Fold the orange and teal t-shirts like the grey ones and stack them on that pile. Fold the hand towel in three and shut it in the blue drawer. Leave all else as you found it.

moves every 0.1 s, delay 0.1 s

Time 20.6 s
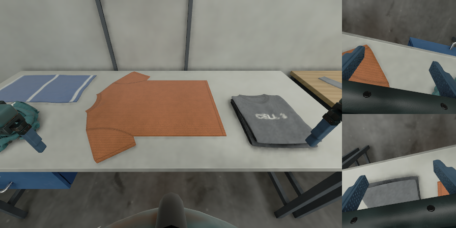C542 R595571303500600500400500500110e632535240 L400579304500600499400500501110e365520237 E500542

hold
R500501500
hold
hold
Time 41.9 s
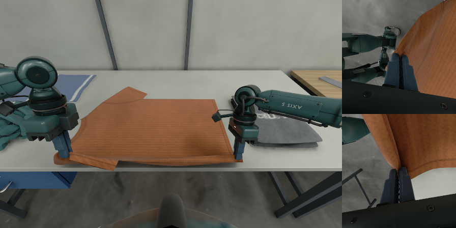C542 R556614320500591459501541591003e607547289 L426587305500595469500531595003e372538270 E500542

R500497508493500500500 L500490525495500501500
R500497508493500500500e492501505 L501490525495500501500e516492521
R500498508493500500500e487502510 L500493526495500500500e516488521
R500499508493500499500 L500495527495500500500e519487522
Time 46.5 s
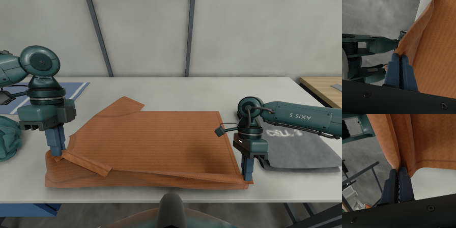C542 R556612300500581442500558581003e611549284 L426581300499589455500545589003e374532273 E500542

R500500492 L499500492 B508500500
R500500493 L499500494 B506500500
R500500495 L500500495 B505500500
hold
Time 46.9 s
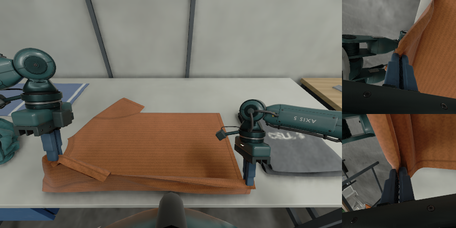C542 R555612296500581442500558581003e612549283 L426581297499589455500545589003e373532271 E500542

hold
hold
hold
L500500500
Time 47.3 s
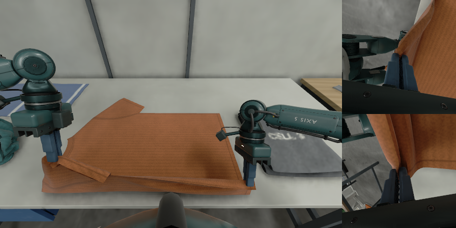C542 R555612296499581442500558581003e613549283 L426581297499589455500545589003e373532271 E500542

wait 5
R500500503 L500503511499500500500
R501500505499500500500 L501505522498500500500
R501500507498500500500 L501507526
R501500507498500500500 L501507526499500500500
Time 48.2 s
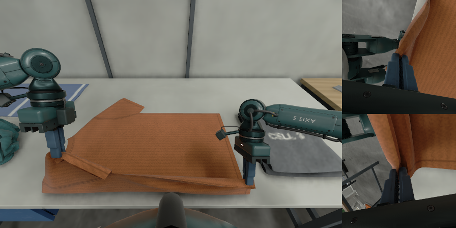C542 R556612297500581441500559581003e612549284 L426582301500588453500547588003e375532274 E500542

R501501507498500500500 L501508525498500500500
R500502507 L501511524
R500503508498500500500 L500512523499500500500
R500503508 L500512523498500500500
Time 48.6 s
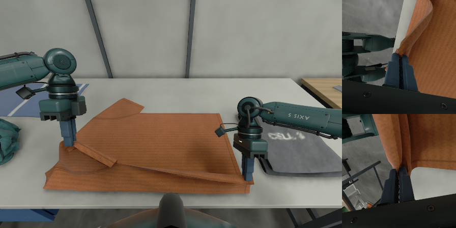C542 R556613300499579439500561579003e610550286 L427586312500587451500549587003e380534282 E500542

R500504507499500500500 L500513522e514502515
R500505506499500500500 L501515521499500500500
R501505506498500499500 L501515520499500500500
R500504506 L500517520498500500500
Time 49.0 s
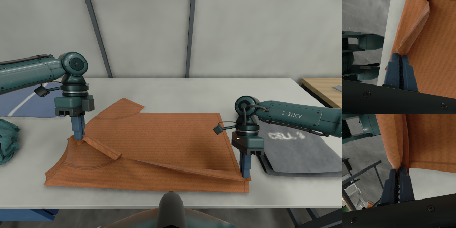C542 R556614304499578438500562578003e608551288 L427592322500586449500551586003e386535288 E500542

R500505506498500500500 L500518519
R500506506 L501519518499500500500
R500506505499500500500 L501519517498501501500
R500506505499500500500 L500520516
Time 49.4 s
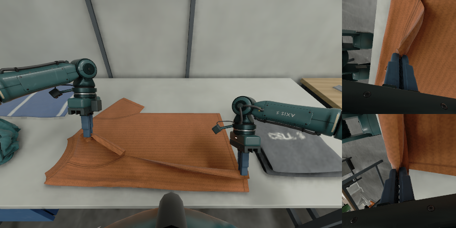C542 R556616306500577436501564577003e606552290 L427599330500585447500553585003e393539294 E500542

R500506504498500500500 L500519514499500500500
R500506503 L500518512499500500500
R500505502499500500500 L501518511499500500500
R500505502499500500500 L501518510499500500500
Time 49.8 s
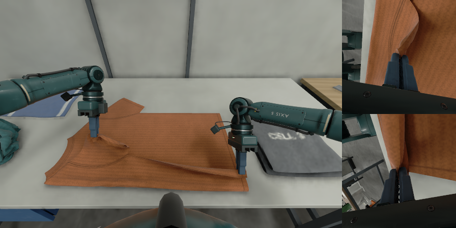C542 R556619308500575434501566575003e603554291 L427608336500583445501555583003e401544299 E500542

R500506502499500500500 L500520509498500500500
R500506502499500500500 L500520508
R500506502498500500500 L500520507499500500500
R500505501 L500519506499500500500
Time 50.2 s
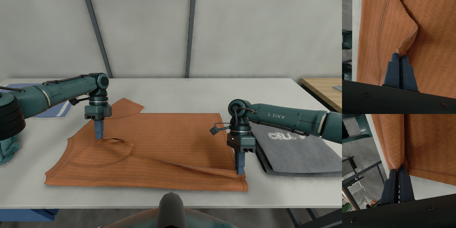C542 R556621309500574433501567574003e602555292 L427616340500582443501557582003e409550303 E500542

R500503500 L500512504
hold
hold
L500500500
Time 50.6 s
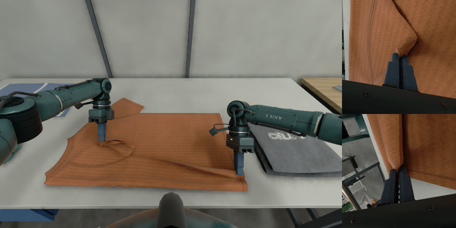C542 R556623309500574432501568574003e601556292 L427622342500582442501558582003e414553304 E500542

hold
hold
hold
R500501500 L500499496e494495498
R500502499 L500498492
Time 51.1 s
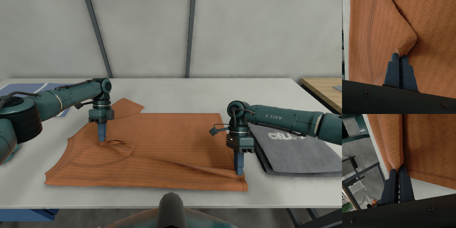C542 R556623309500574432501568574003e601556292 L427622342500582442501558582003e414553304 E500542

R500502498501500500500 L499497491
R500502498 L499498491500500500500
R500502499 L500501491
R500502499 L500505491
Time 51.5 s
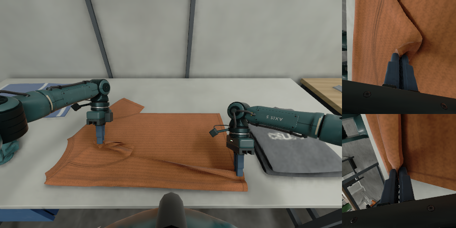C542 R556624309499574433501567574003e602556292 L427621338500582443501557582003e409551302 E500542

R500502499 L500507491
L500507491
R500501499
hold
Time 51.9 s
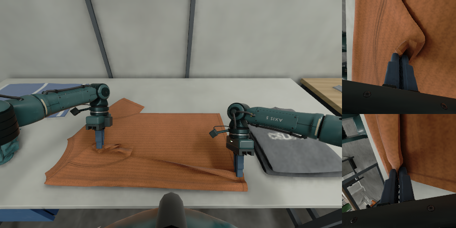C542 R556624308499574433501567574003e602557292 L427623334500582442500558582003e405552300 E500542

hold
hold
L500500506
R500500501 L500500511
R500500502 L501500514
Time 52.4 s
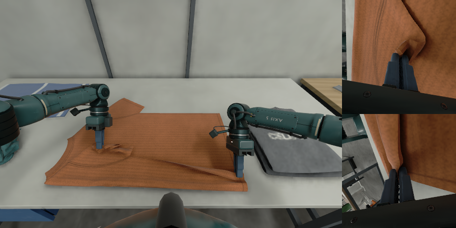C542 R556624308500574433501567574003e602557292 L427623335500582443500557582003e406552301 E500542

R500500502 L501500514
R500500502 L500500514
R500500502 L500499513
L500499508
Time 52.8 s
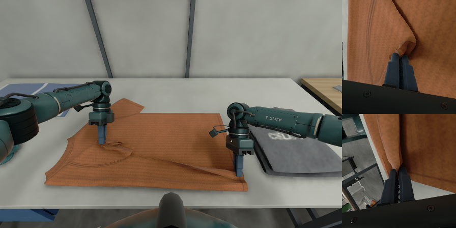C542 R556624309500574433501567574003e601557292 L427624341500582442501558582003e414554304 E500542

hold
R500500500
hold
hold
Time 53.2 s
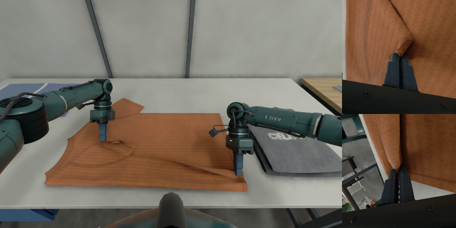C542 R556624309500574433501567574003e601557292 L427624343500582443501557582003e417555305 E500542

R500499501500500500510 L500499501500500500510
R500497502500500500514 L500498502500500500515
R500496503 L501497503
R500496503500500500509 L501497503500500500509
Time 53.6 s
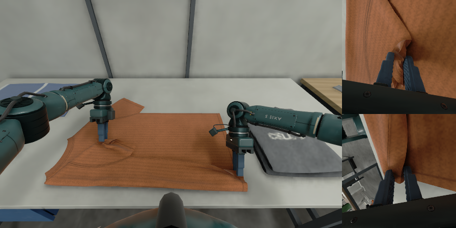C542 R556624310499574433501567574017e601557292 L427623344500582443501557582018e418554305 E500542

R500496503 L500497503
R500496503500499500509 L500497503500500500509
R500496503 L500497503
R500496504500500500505 L500496504501500500504
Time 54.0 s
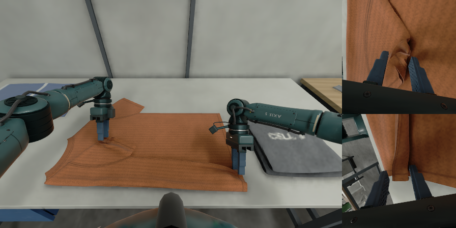C542 R556622311500574433500567574035e600556293 L427622345500582443501557582036e420554306 E500542

R500494509503500500500 L500494508504500500500
R500492515507500500504 L501493512506500500504
R500490518508500500500 L500492514508500500500
R501490518509500500500 L500492515509500500500
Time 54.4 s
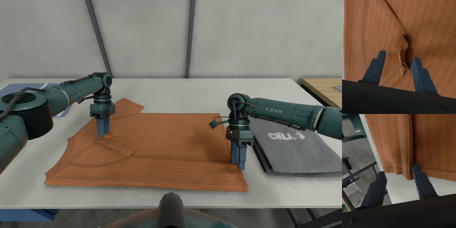C542 R556619316500579438500562579044e600554294 L427619349500585448501552585044e420552306 E500542

R502488521512500500500 L497489512510500500500
R504487523515500500500 L495487508512500500500e470482493
R505486523516500500500 L494485506513500499500e466479489
R504486523516500500500 L495485506513500499500
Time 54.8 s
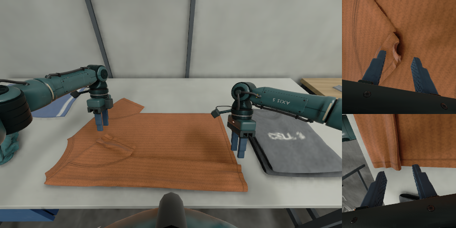C542 R557614325500589454500546589044e602550293 L426614354499593463500537593044e412547304 E500542

R504485524516500500500 L495485507513500499500
R505485525516500500500 L495485506513500500500
R505485525516501500500 L494484506513500500500
R505485524517501500500 L495484507513501499500
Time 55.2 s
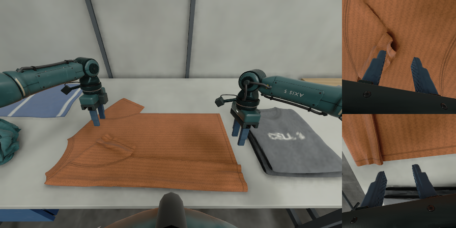C542 R559607336500597476500524597044e605545291 L424608356500598481500519598044e400540299 E500542

R504484524517500500500 L495484507513501499500
R504485522515500500500 L495485506512500500500
R503491514509500500500e503492498 L497490504507500500500
R502497505 Le498497498
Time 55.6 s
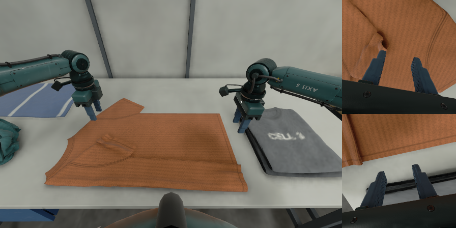C542 R561601345500600499501501600044e609542289 L421601359500600500501500600044e392536293 E500542

R500500501 L500500500500500500500
L500500500
hold
hold
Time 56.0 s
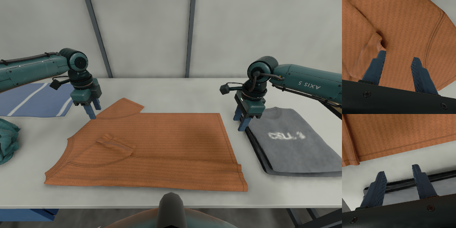C542 R561600346500600500501500600044e609540288 L421600359500600500501500600044e391535292 E500542

L500501500
L500501500
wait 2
B502501495
B509505482
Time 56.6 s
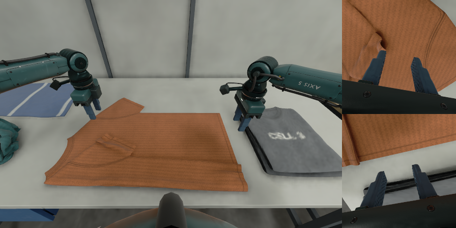C542 R561600346500600500501500600044e609540288 L421600359500600500501500600044e391535292 E500542

B519510464
B527514449
B532515440
B531515441
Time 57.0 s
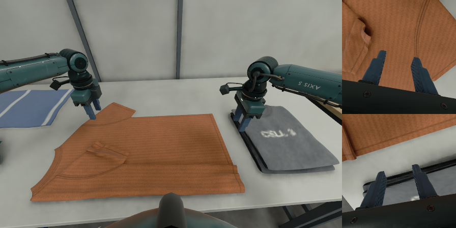C542 R561600346500600500501500600044e609540288 L421600359500600500501500600044e391535292 E500542

L500500500 B527513449
B519509464
B509504482
hold
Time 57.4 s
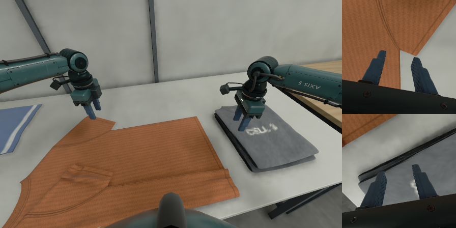C542 R561600346500600500501500600044e609540288 L421601359500600500501500600044e391535292 E500542

hold
hold
hold
hold
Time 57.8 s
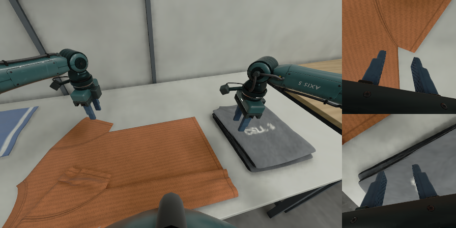C542 R561600346500600500501500600044e609540288 L421600359500600500501500600044e391535292 E500542

hold
R500501500 L500501500
R500507500e500507500 L500507500e500507500
R500516500e500516500 L500516500e500516500
R500523500e500522500 L500523500e500522500
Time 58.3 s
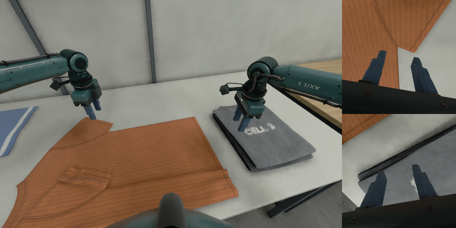C542 R561600346500600500501500600044e609540288 L421601359500600500501500600044e391535292 E500542

R500526500e500523500 L500526500e500524500
R500526500e500524500 L500526500e500524500
R500523500e500523500 L500523500e500523500
R500521500e500521500 L500520500e500521500
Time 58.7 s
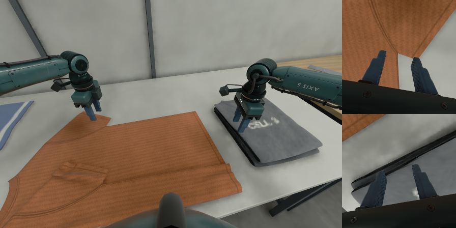C542 R561602346500600500501500600044e609540288 L421602359500600500501500600044e391536292 E500542

R500516500e500519500 L500516500e500519500
R500508500e500512500 L500508500e500511500
hold
hold
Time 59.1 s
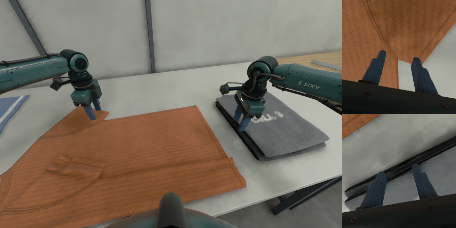C542 R561600346500600500501500600044e609539288 L421600359500600500501500600044e391535292 E500542

hold
hold
R485502512500497500497 L489500506500497500500
R470501524500494500500 L478500512500494500497
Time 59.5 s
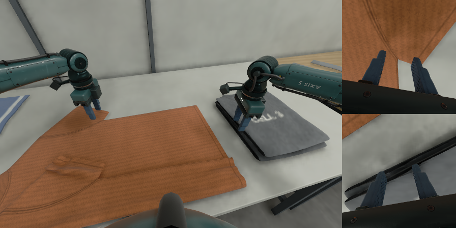C542 R561600346500600500501500600044e609540288 L421600359500600500501500600044e391535292 E500542

R462502529499493500500 L472500515500493500500
R463502529499493501500 L472500514500493500496
R464499528500493501500 L473498514500493500500
R463499528501493500496 L474498514500493500500
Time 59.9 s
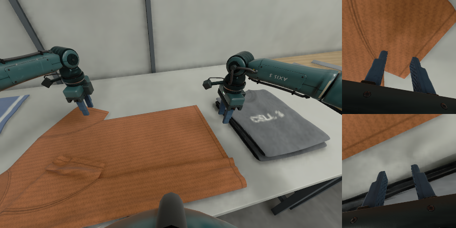C542 R547600357500600499492501600041e594540299 L410600365500600500491500600039e392536293 E500542

R463500529501492500500 L474499514500493500500
R463500529501492500500 L473499514500493501497
R463500529501493500500 L473498515500493501500
R466500527501494500500 L475498514500494500500
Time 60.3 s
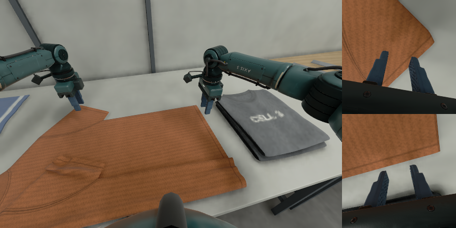C542 R532600369500600499481501598037e574541308 L399600371500600500481501598036e397538297 E500542

R479500517500496501500 L485499508501496500500
hold
R500499501501500500500
hold
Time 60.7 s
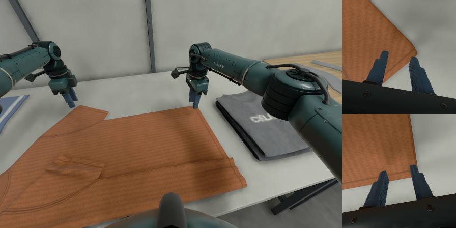C542 R522600376500600499475501597037e557541310 L392599374500600500475500597036e403539300 E500542

hold
R505514504 L498514501
R508526508 L497526502
R506524506 L498524502499500500500
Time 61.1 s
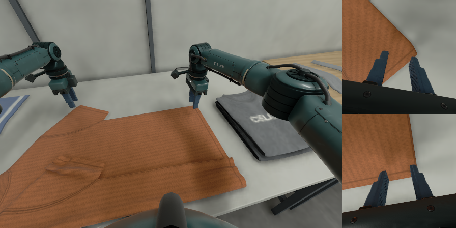C542 R523602377500600500475500597037e557542310 L391601375500600501475499597036e403540301 E500542

R502513502 L499513501
R501507500 L500507500
R500507500500500500497 L500506500
R500506500500500500496
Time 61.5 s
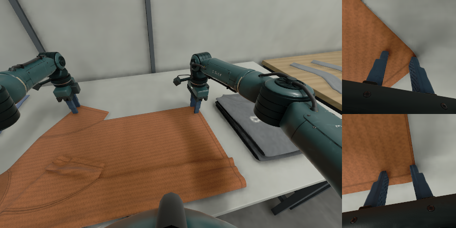C542 R525608379500600500475500597037e554546310 L391609375500600500475500597036e408544303 E500542

L500502501
R500506500
hold
L500501500
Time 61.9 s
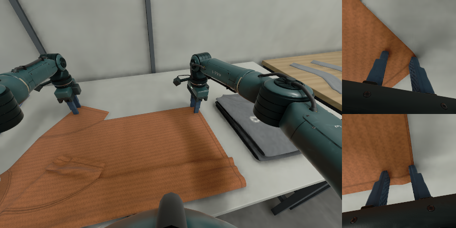C542 R525608379500600500475500597033e554546310 L391609375500600500475500597036e408545303 E500542

hold
R500506500500500500503
hold
hold
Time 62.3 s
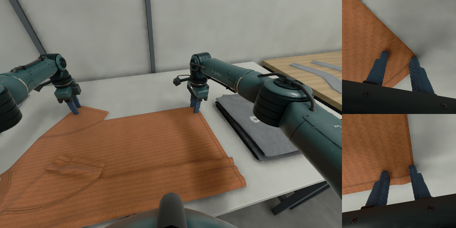C542 R525608379500600500475500597034e554546310 L391609375500600500475500597036e408545303 E500542

R500506500500500500497 L500502501
L500504501
hold
hold
